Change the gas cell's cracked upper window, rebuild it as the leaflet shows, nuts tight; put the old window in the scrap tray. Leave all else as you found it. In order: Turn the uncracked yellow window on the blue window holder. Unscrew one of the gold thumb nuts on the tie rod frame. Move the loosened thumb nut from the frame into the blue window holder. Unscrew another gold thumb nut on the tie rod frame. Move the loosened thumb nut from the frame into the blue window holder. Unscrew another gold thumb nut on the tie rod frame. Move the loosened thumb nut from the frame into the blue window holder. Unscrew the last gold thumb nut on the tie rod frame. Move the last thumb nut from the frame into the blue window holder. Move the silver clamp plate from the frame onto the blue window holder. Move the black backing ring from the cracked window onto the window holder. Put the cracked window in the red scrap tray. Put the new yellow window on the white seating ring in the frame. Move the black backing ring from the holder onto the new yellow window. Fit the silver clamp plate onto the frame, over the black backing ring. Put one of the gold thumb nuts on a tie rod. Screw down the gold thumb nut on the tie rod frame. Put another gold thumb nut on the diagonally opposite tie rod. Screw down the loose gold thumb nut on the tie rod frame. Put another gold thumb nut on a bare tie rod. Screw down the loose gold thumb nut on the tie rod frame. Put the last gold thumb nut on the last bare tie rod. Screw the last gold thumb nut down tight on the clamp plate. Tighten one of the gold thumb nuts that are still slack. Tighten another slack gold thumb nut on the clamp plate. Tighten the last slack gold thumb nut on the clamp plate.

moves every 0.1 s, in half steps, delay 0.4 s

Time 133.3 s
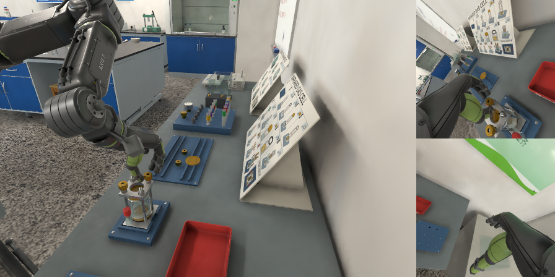C528 R428508259500600500591500458096t515488623i521606624m504606625r487607622l472604602e350493226 L467579359498599514428508431026t515473624i523433626m506433625r490460566l478460559e436499404

L498498506498602499500
L499498504498594499500
L499498504498578499500
L500498503499566502500e470506535
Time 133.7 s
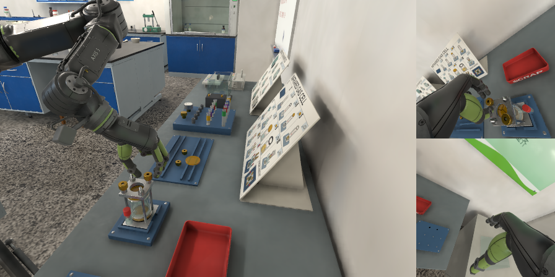C528 R428508259500600500591500458096t515488623i521606624m504606625r487607622l472604602e350493226 L467579359507599512400508496026t515473624i523433626m506433625r490460566l479461560e432507425

L500498503499562502500
L502496501499558502500
L500498503500554500500
L500498503498554499500e500520503
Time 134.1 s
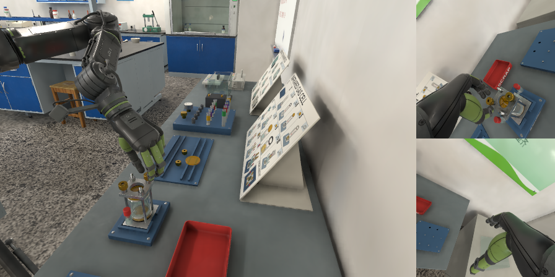C528 R428508259500600500591500458096t515488623i521606624m504606625r487607622l472604602e350493226 L467579360513599503426508566026t515473624i523433626m506433625r490460566l479461560e418513445

L499498502498554499500e506532500
L499498502500560500500e515532489
L500496500500568500500e525530477
L498498499500574500500e534534466
